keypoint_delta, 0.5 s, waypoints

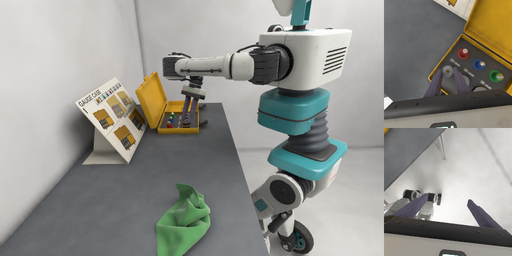R 433 298 1218, 0 100 0, 76 0 65, 128. L -41 435 1011, -27 93 -26, -69 0 72, 35. Base. Camera 497, -1 43 90, 100 3 0

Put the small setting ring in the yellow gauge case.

R500499500 L500509500524501475476501526 B500500500
